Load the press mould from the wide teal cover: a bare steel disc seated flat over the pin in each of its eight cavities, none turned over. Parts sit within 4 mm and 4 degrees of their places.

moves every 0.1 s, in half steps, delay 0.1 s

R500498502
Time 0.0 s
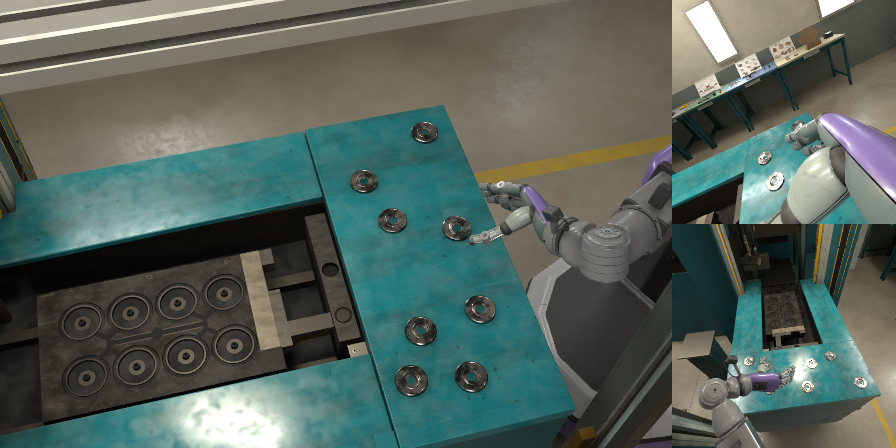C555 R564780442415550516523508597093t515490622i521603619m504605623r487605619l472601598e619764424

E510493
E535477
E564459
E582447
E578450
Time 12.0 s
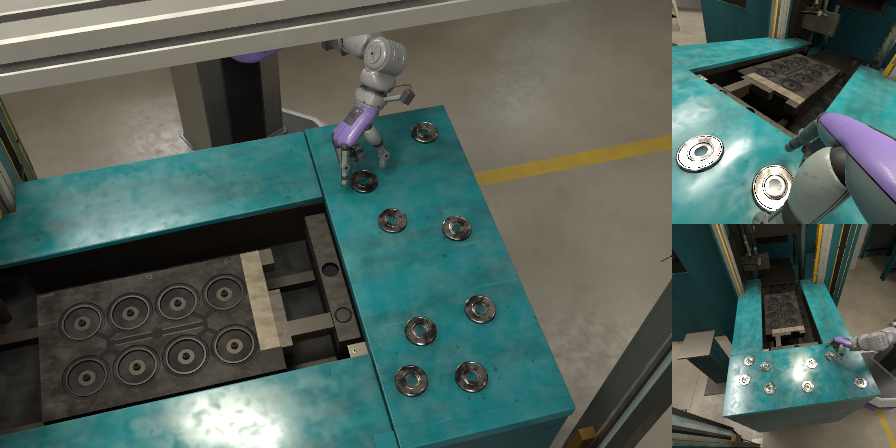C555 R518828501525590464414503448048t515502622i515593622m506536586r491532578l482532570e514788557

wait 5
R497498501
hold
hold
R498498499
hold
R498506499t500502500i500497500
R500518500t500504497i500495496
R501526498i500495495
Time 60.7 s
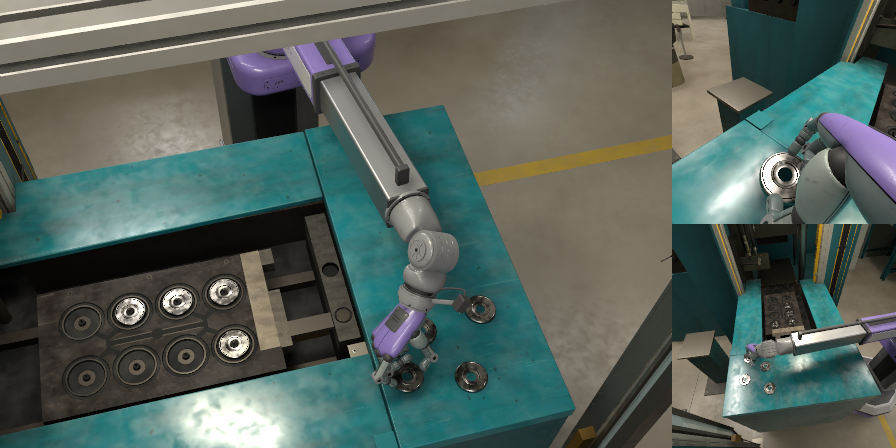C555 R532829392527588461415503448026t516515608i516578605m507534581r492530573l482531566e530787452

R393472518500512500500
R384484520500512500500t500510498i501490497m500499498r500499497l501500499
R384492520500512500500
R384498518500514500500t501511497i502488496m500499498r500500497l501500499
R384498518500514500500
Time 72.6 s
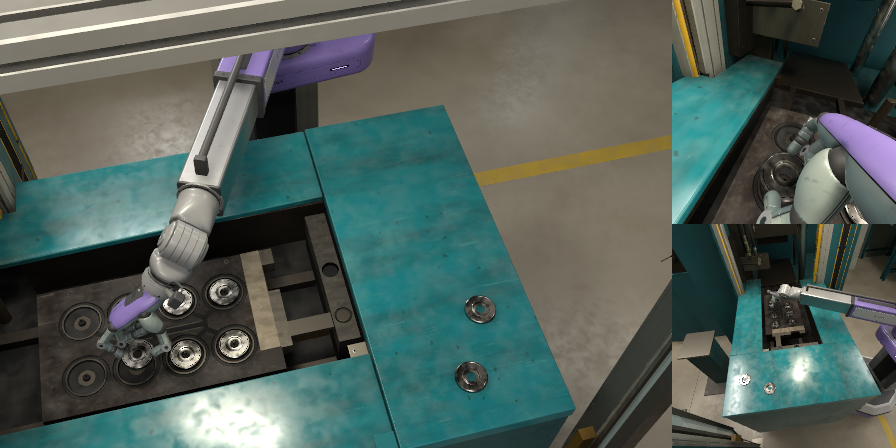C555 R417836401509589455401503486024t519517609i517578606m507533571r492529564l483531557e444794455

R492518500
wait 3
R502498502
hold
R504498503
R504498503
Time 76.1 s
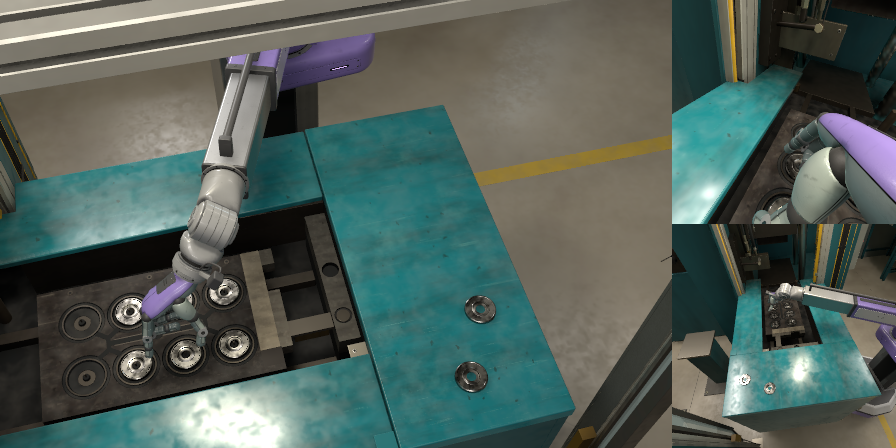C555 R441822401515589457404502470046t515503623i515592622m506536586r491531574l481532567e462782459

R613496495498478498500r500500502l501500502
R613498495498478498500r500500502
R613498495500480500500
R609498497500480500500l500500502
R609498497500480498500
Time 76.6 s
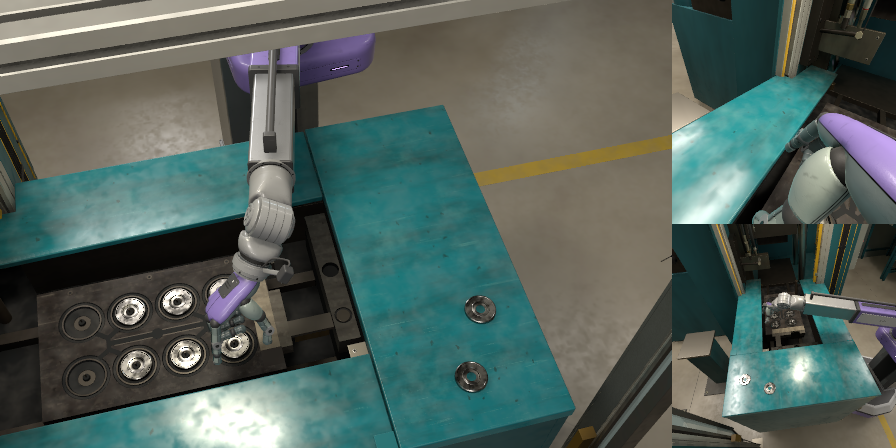C555 R470821399523589460411502454047t515502622i515593621m506536586r491531578l482532569e482781460

R611498497498478498500
R611498495498480498500
R611498495498480500500
R613498495500480500500
R611498497500478498500
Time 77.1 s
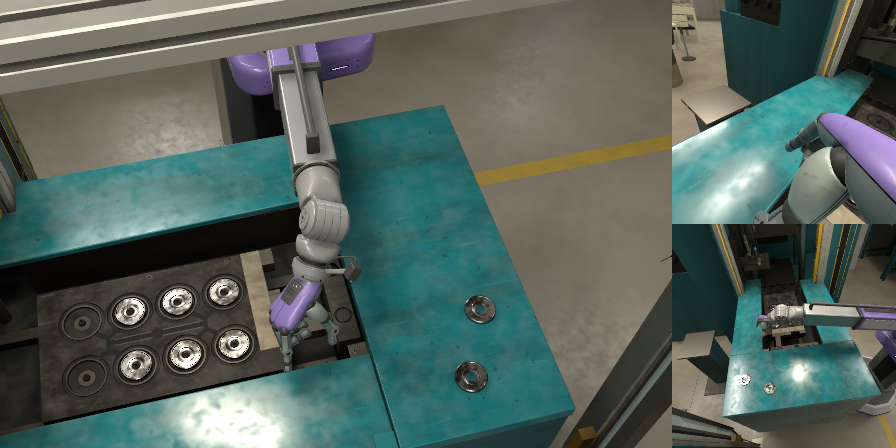C555 R499821398530588464421502439047t515502622i515593621m506536586r491532578l482532570e502782460

R609498497500480498500
R609498495498480498500
R611496495498480500500
R611496495498478498500
R611498497500478498500
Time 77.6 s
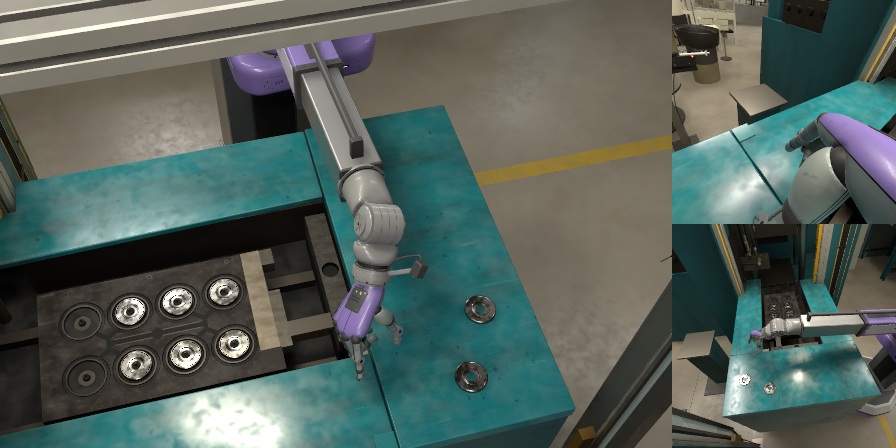C555 R531821396537588471435502424047t515502622i515593621m506536586r491532578l482532570e521782458

R609502497500480498500
R609504497498480500500
R601512495498484500500
R590520497500488498500
R564526498500494498500
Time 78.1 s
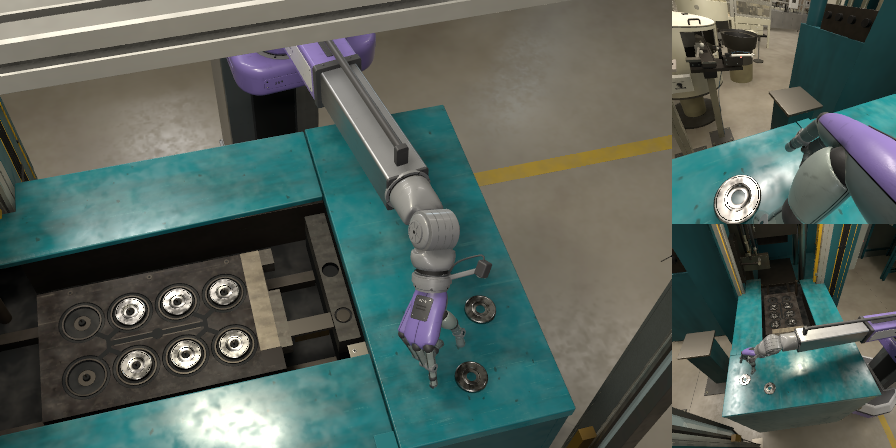C555 R556824395541588476446502416047t515502622i515593621m506536586r491532578l482532570e540784455

R537524499
R514512501
R504502501
R498498502
hold
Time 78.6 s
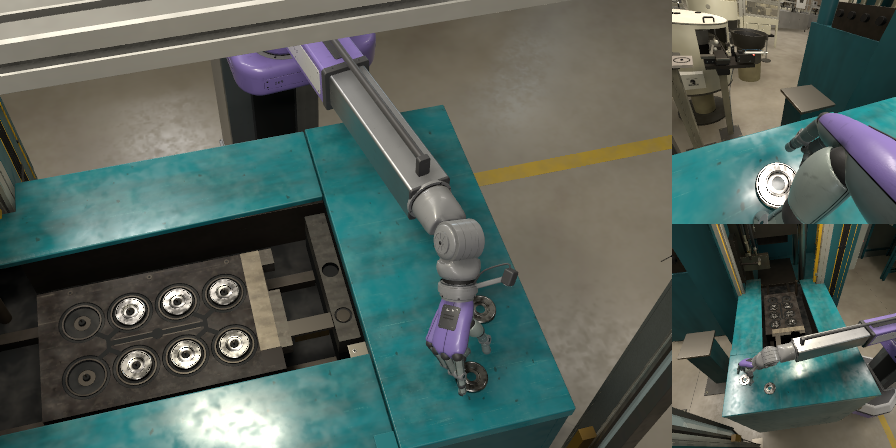C555 R564828395542588477447503415047t515502622i515593621m506536586r491532578l482532570e544787454

hold
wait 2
R494496501
hold
hold
R498498500
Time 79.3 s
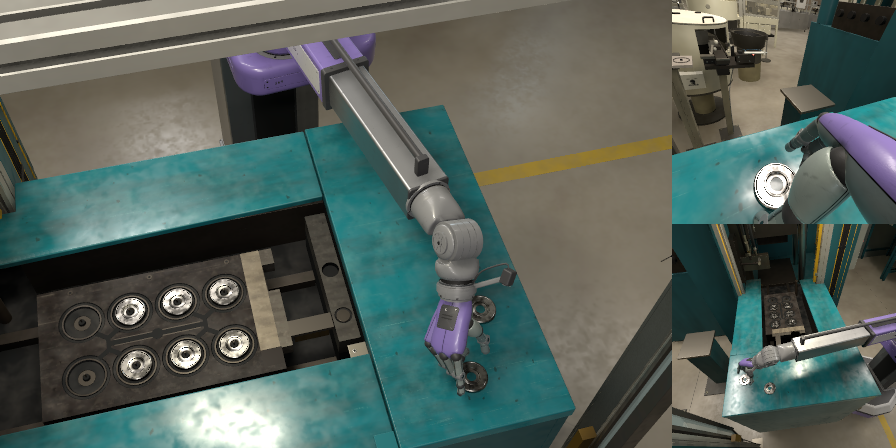C555 R563828394542588477447503415047t515502622i515593621m506536586r491532578l482532570e543787454

hold
hold
R498510502t500502499i500498500
R498524500t500503497i500495497
R500528498t500504496i500495496
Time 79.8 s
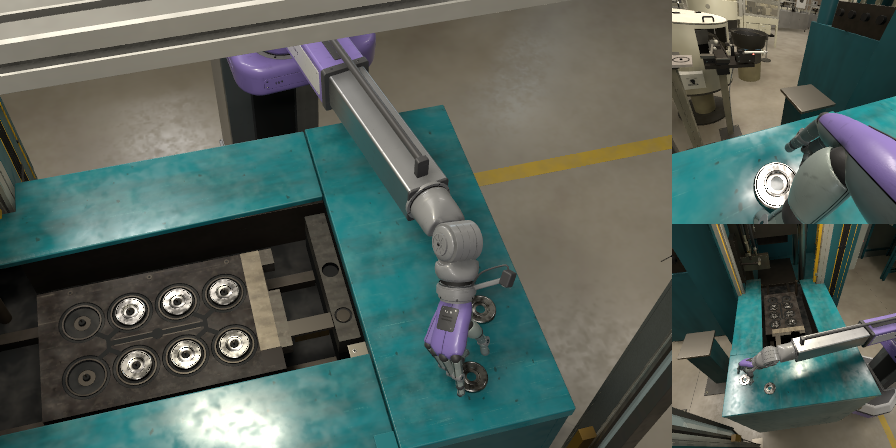C555 R563830394542588477447503415044t515504621i515590621m506536587r491532578l482532570e543789454

R502524498t500504495i500495493
R504516499t500504494i500496493
R502510498t499503495i500496493
R502510498t499505493i501496493
R502508498t499506493i501495493
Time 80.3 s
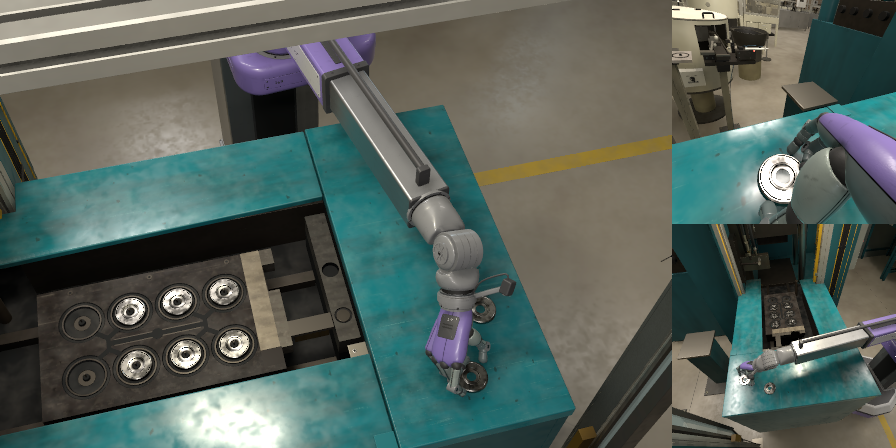C555 R564835394542588477448503415034t517510612i515583610m506536587r491532578l482532570e544793453

R502506498t500506494i501495495
R500502500t500504498i501495497
R498498502t499503501i500496500
Rt499503501i500496501m500499498r500499497l501500499
R498496502t499505499i500495498m501499497r500499496l501500498
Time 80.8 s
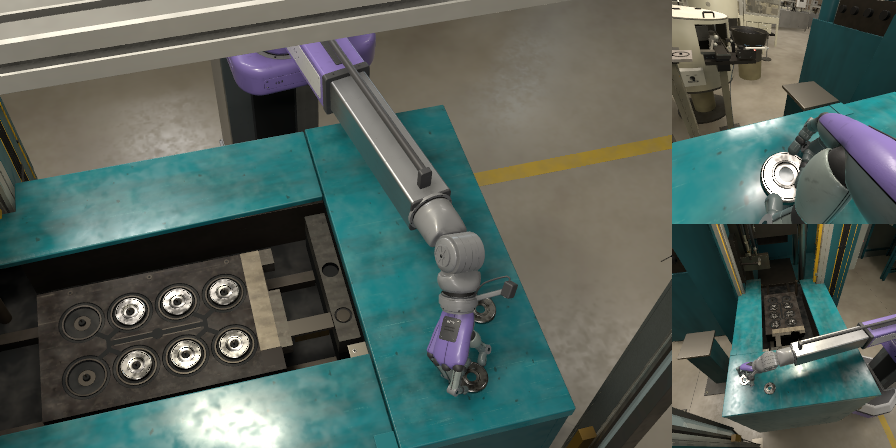C555 R565835393542588477447503415027t516515608i516579607m506536586r491531578l482532570e545794453

R496494501m501499496l501500497
R489482502r500499497
R479468504t500507498i501495499m500499498
R455454510500504500500i501494499m500499498r500499497l501500499
R430448513500508500500t501508498i501493499m500499498l501500499
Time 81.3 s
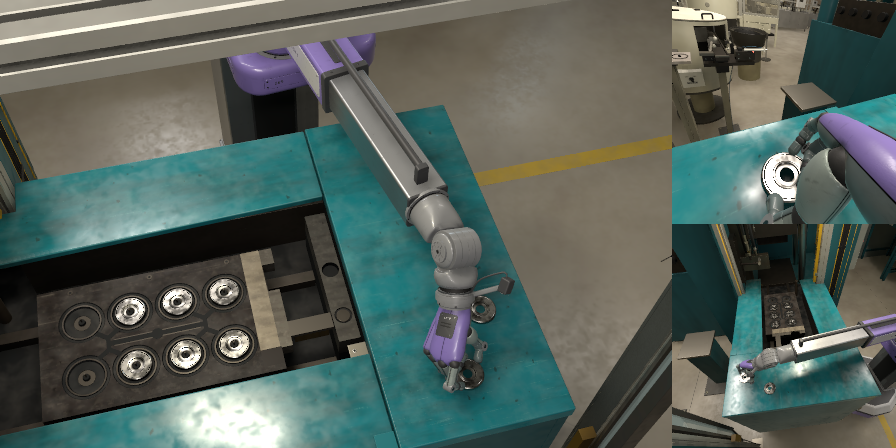C555 R561830394541588477447503415026t516516608i516578605m507534582r492530574l482532566e541789454

R405456516500512500500
R388470519500516500500t501509498i501491498m500500498r500500497l501500499
R382484522500518500500t500510498i501490497m500500498l501500499
R378494521500518500500
R378498521500518500500t501511497i502489496m500499498r500500497l501500499
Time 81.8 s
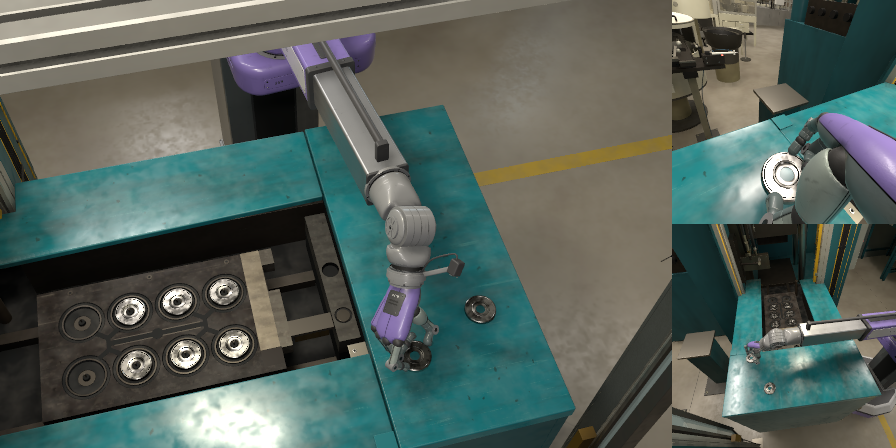C555 R530824399538588471435503424025t516516608i516578606m507534579r492530571l483531564e521784460

R380498522500518500500
R382498522500518502500t501513496i502487496m500499498r500500497l501500498
R380498520500516502500
R378498519500518500500t500514496i502486495m500500498r500500497
R380496522500518500500
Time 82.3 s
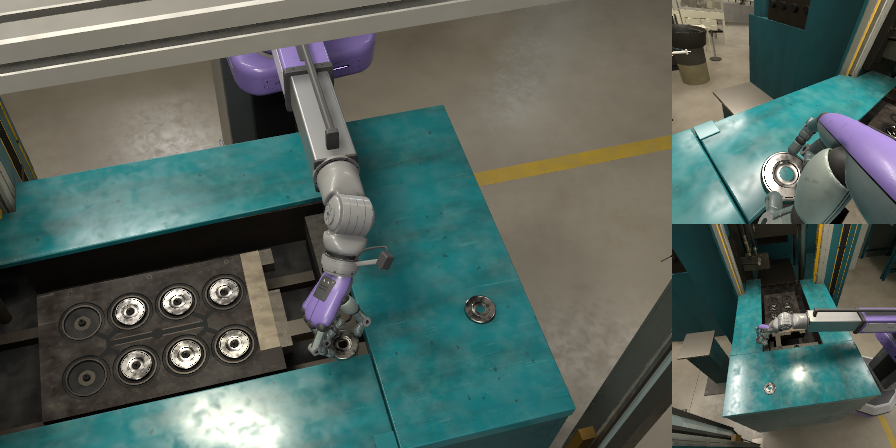C555 R503824403533588465425503434024t517517608i516579606m507533576r492530569l483531562e499784466

R382496522500518500500t499515495i502484494m500500498r499500497l501500499
R380498522500518500500t500516495i503483494m500500498
R380498522502518502500
R380498522502518502500t500518494i503482493m500500498r500500497l501500499
R380498522500518500500
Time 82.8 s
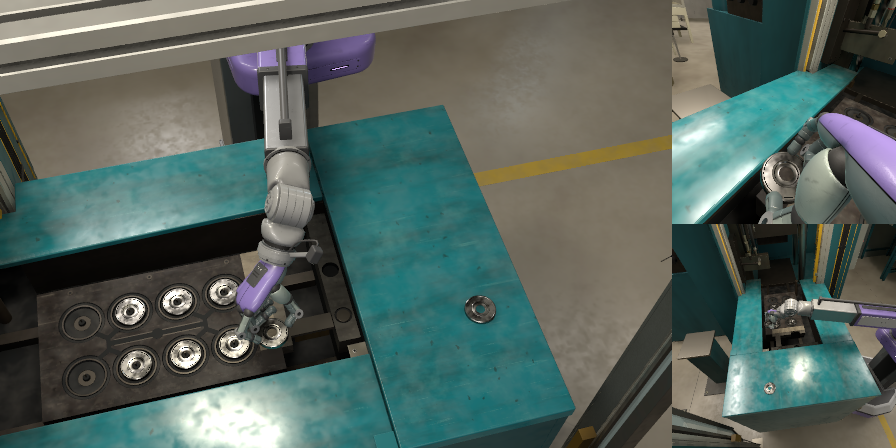C555 R472824408528588461416503446024t517517608i517579606m507533574r492530567l483531560e478784471

R380498522500518500500t500519493i502481492m500499498r500500497l501500499
R382498522500518502500
R382498522500518502500t501521493i504479492m500500498l501500499
R382498522500518500500
R380498522500518500500
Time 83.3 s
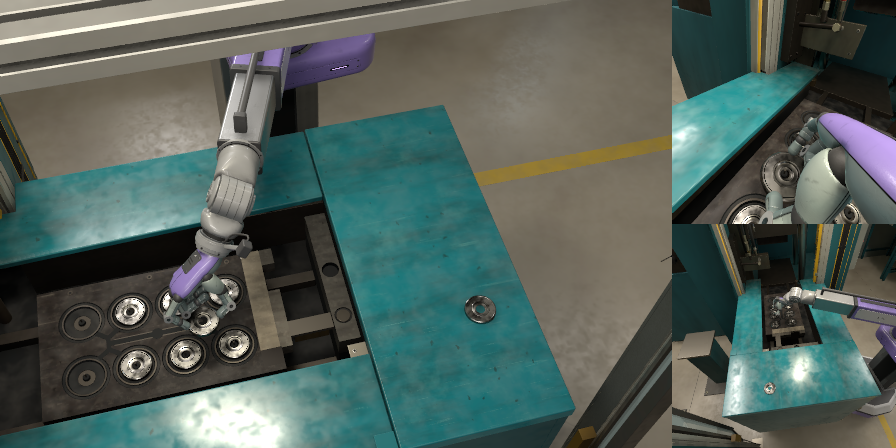C555 R441824414522588457408503460024t517517608i517579606m507533571r492529565l483531558e457784474

R382498522500518502500
R382498520500518502500
R380498522500520500500
R382502522502520500500
R382512522502518502500
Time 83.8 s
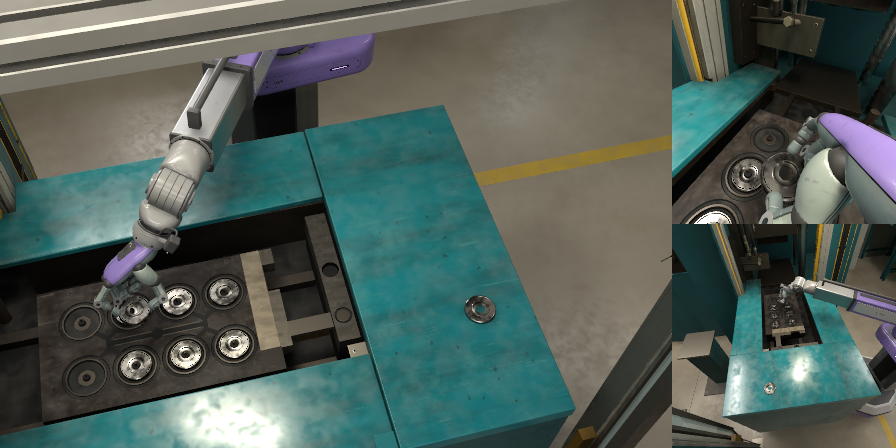C555 R411824419515588454403503475024t517517608i517579606m507533571r492529565l483531558e436784476

R388524519500516502500
R403542518500514502500
R422556513500512500500
R451554509
R475542505
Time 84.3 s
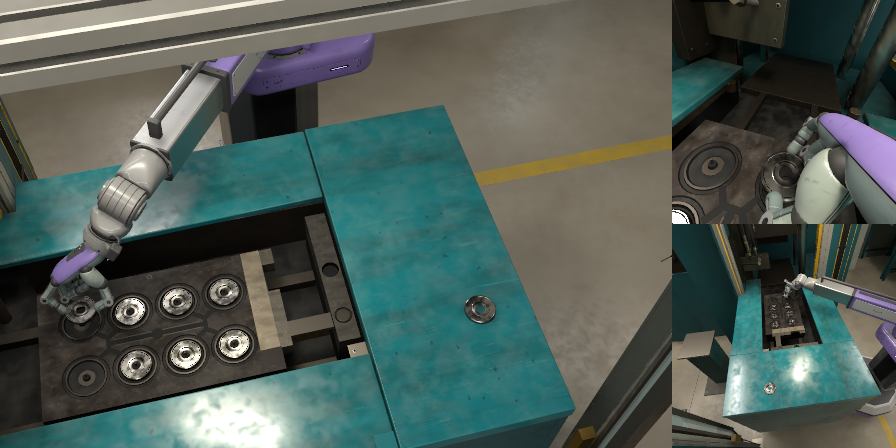C555 R388835422510588453401503485024t517517608i517579606m507533571r492529565l483531558e419794477

R491522504
hold
hold
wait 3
R504498501
hold
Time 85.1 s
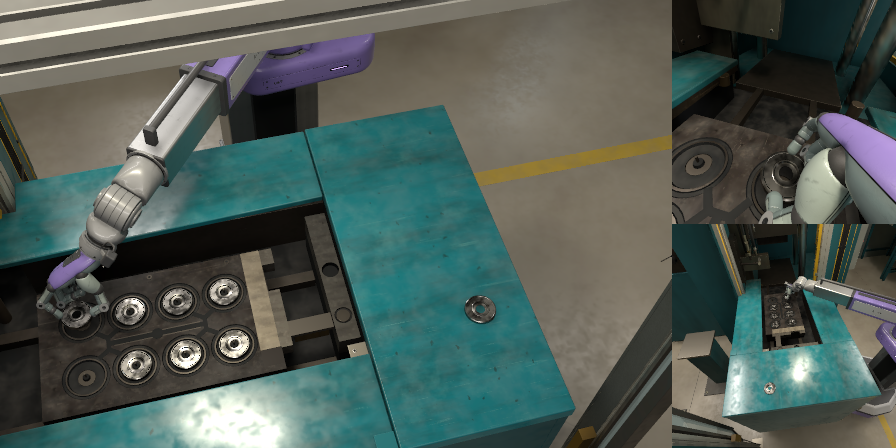C555 R387838423509588453401503486024t517517608i517579606m507533571r492529565l483531558e418796477

hold
hold
R502506502
R504516503t501521492i502479492m500500499r500500498l501500499
R504522501
R502520500
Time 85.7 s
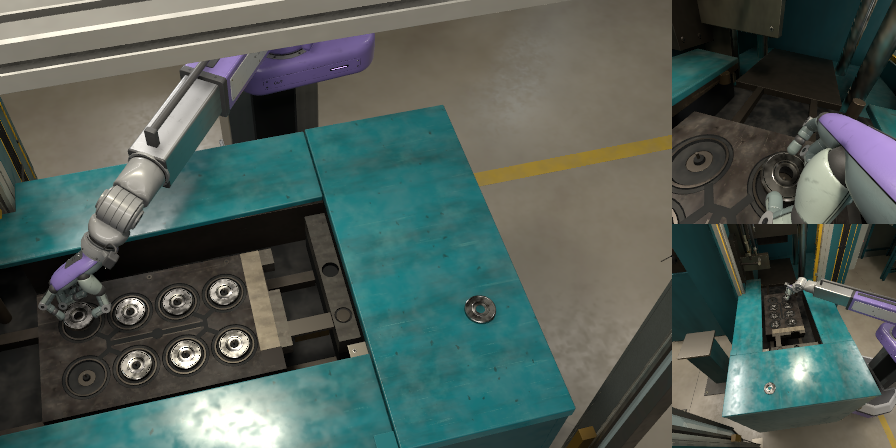C555 R388841423509588453401503486024t517517608i516579606m507533570r492529564l483531557e419799477

R500518502
R500516502
R500510502
R502506502
hold
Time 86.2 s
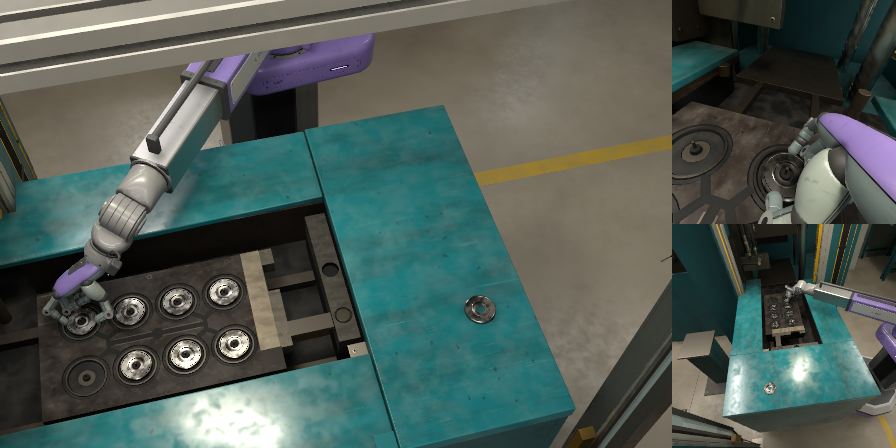C555 R387845423509588453401503486024t517517608i516579606m507533570r493529563l483531557e419802477

R500502500
hold
hold
R500498502t500511497i502488497
R499492504t499500500i500499500r499500500l499500500
R498484508t500499500i500501501r500500501l500500501
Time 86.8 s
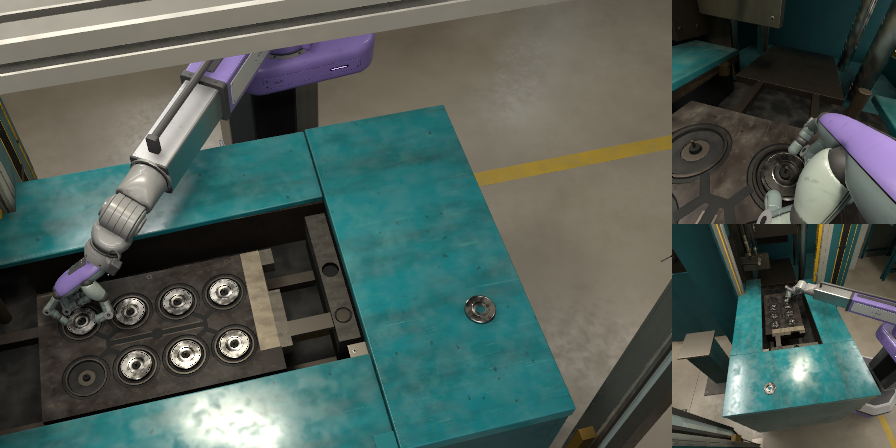C555 R387845423510588453401503486024t518517608i516579606m507533570r492529563l482531556e419802477

R500472508i499502502r501500500l501500500
R509456508t500498501i499502503m500500501r500500501l501500501
R520440504t498494504i499505507m500501508r499499505l500500506
R538424503500496502500t498491509i500508511m500502509r499501510l500500505
R558420503500492500500t498491511i500507512m500502509l500501509
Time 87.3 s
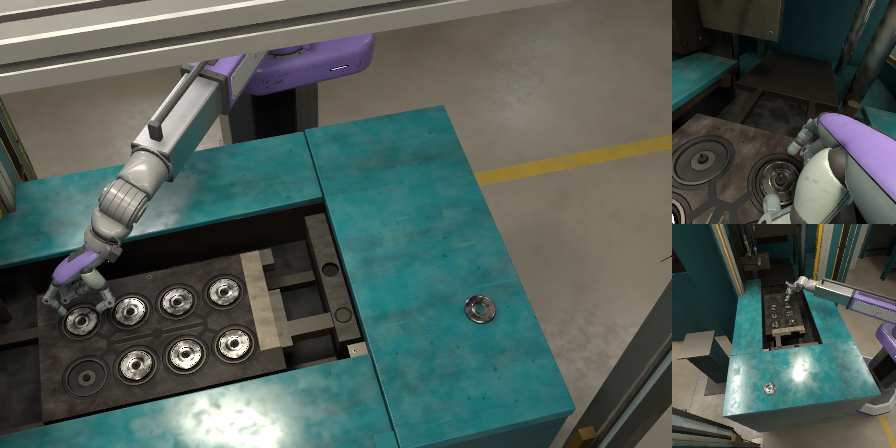C555 R391833424509588453401503485034t517511613i515585615m507534576r492529569l482531561e422792479

R583432502500490500500t499491509i501505508m499502508r499501506l500501504
R597450503500490500500i500503503m499502507r499501505l500501507
R609472503500490500500i500503500l500501502
R611486503500490500500m500501503r500501502l500501502
R613496504500488500500r500501501l500501502
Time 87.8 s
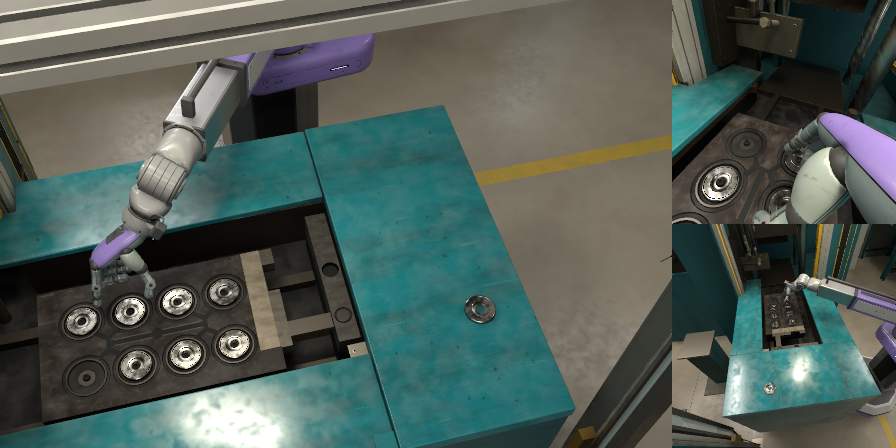C555 R416822425513588454403502477047t516502622i515592622m506536586r491531577l482532568e441783481

R611498503500488500500t499500500l500500503
R613498504500488498500
R615498504500490498500
R613498504500490498500
R611498503500488500500
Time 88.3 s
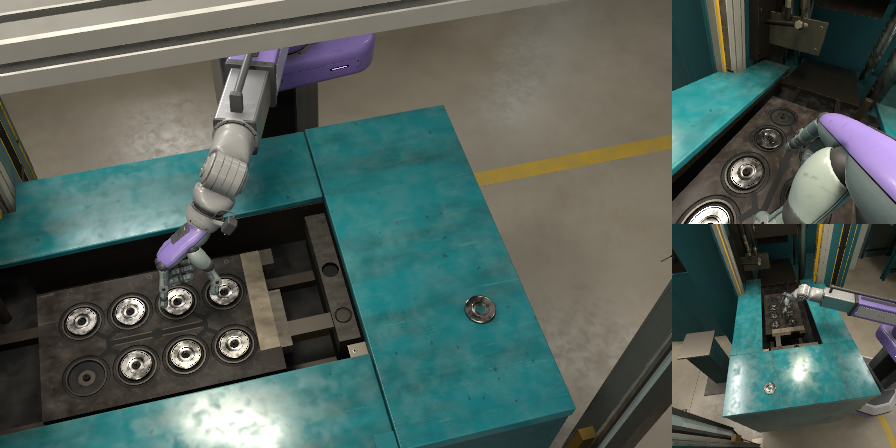C555 R445822425517588456405502468047t515502622i515593622m506536587r491532579l482532570e463783484

R611500503500488500500
R613500504500488498500
R613500504500488498500
R611498503500488498500
R611498503500490500500
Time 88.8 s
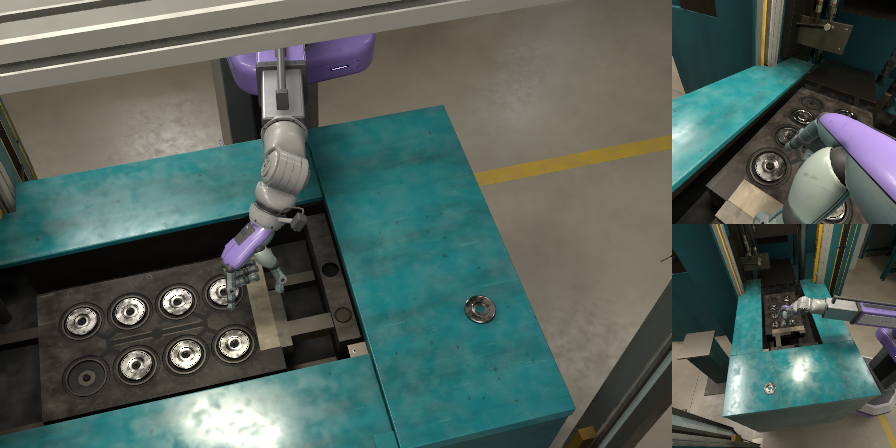C555 R474822426521588458409502459047t515502622i515593622m506536587r491532579l482532570e485783486

R611498503500490500500
R611500503500488498500
R611498503500488498500
R611498503500488498500
R613498504500488500500
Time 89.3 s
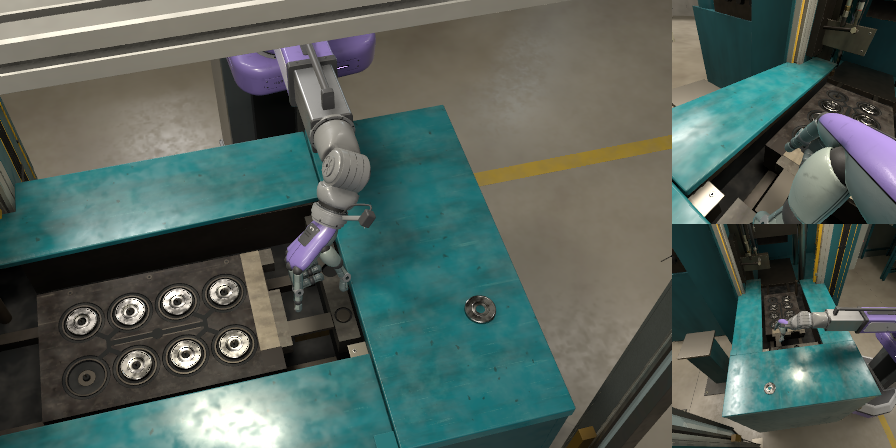C555 R506822426525588460414502450047t515502622i515593622m506536587r491532579l482532570e507783487

R611500503500490500500
R611500503500490498500
R611498503500488498500
R609498503500488500500
R611498503500488500500
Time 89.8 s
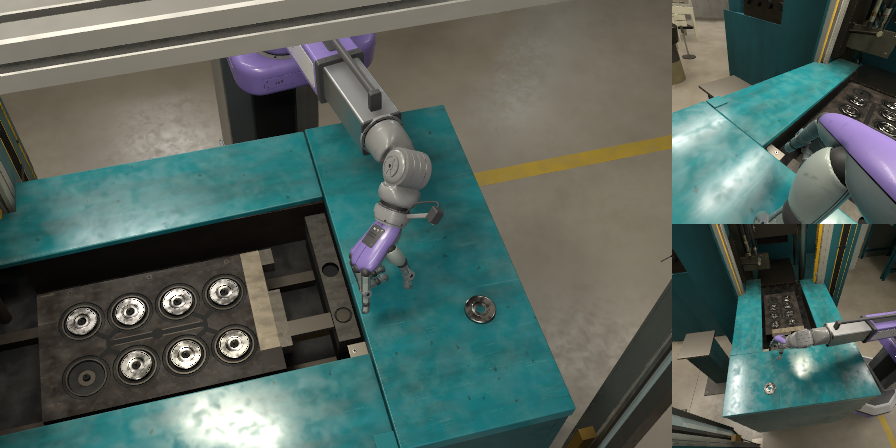C555 R532822427528589463418502443047t515502622i515593622m506536587r491532579l482532570e529783487

R611500503500488498500
R611502505500488498500
R609506505500490498500
R601514503500492498500
R587522503500494498500
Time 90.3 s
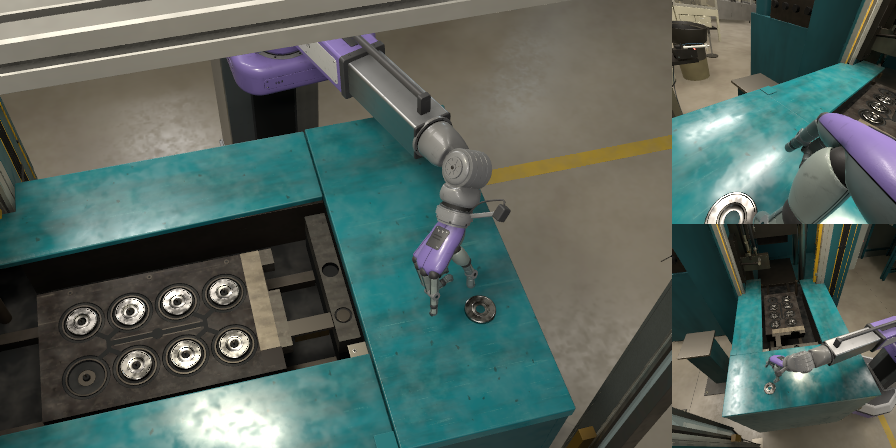C555 R563825427531589466424502435047t515502622i515593622m506536587r491532579l482532570e551784486

R563524502
R538522503
R514514503
hold
hold
